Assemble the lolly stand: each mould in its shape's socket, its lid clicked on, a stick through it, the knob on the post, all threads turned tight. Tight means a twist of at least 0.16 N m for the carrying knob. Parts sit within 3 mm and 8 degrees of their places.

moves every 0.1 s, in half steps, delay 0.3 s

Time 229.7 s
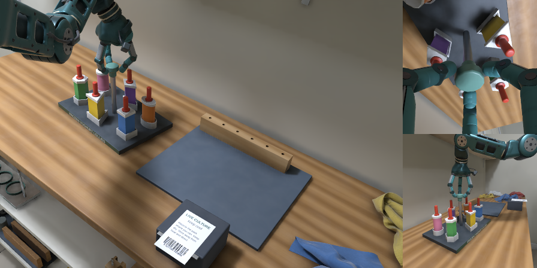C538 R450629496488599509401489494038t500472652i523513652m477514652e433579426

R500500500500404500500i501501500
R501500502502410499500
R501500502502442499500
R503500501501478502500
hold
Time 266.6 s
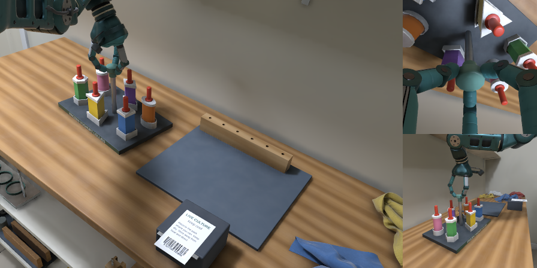C538 R450629496500599515423490563030t500477651i520512651m479512652e432566433

Rt500498500i501501500m499501500
Rt500498500i501501500m499501500
Rt500498500
hold
hold
hold
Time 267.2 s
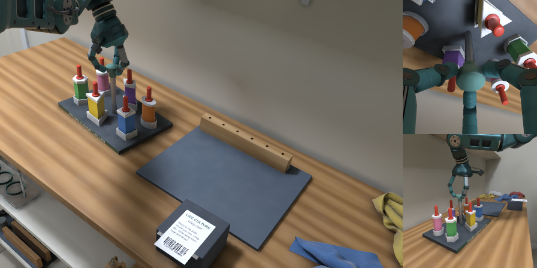C538 R450629496499599515424490564037t500474652i523513651m476514652e432566433

R503474501500498500500t500495500i505503500m495503500
R511448500498492501500t500488501i511506501m490506500
R543448488494478501500t500485501i513508501m487507500
R575462472488464499500
R593476448488458497500t500494500
R598482429488458497500
R592488416489464494500
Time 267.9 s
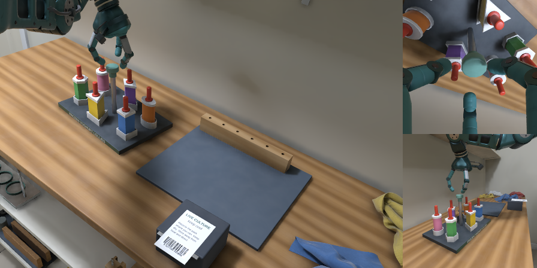C538 R454621495498599514419491558057t500463653i531518652m468518652e434567432

R580486419490470493500i501501500
R564488431492480497500
R548490446495490498500
R528496468
R509498490497500499500
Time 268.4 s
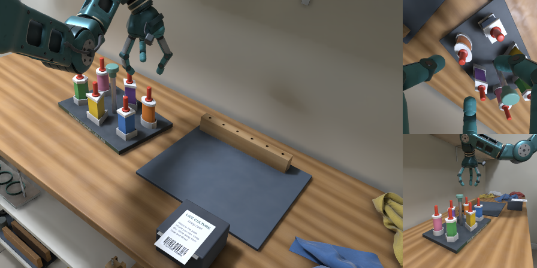C538 R477616477499600503404498528069t500457653i537521652m463521652e444582421

hold
R499500503
hold
hold
hold
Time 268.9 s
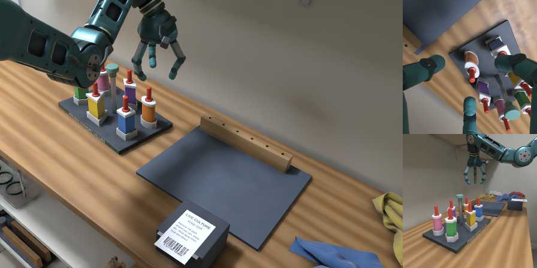C538 R484615469500600500403500524069t500457653i537522652m463521652e448586417

hold
hold
hold
hold
hold
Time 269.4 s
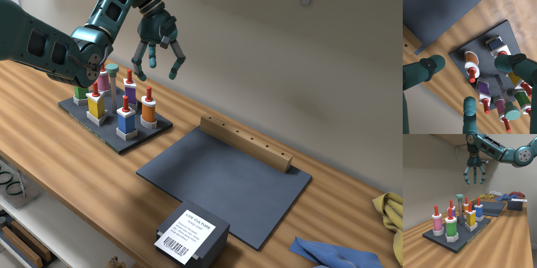C538 R484615469500600500403500524069t500457653i537522652m463521652e448586417

hold
hold
hold
hold
hold
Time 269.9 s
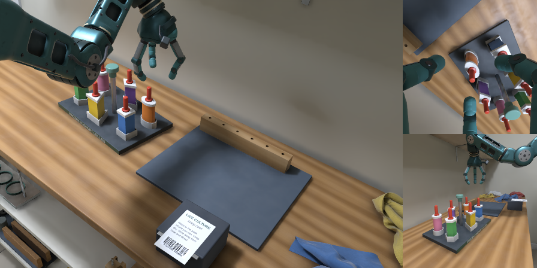C538 R484615469500600500403500524069t500457653i537522652m463521652e448586417

hold
hold
hold
hold
hold
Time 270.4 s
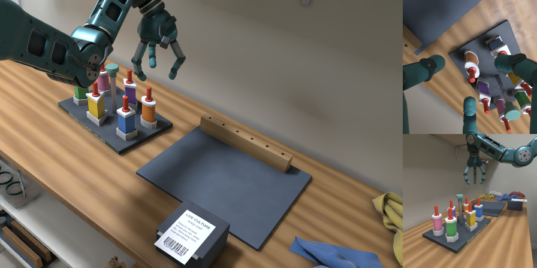C538 R484615469500600500403500524069t500457653i537522652m463521652e448586417

done
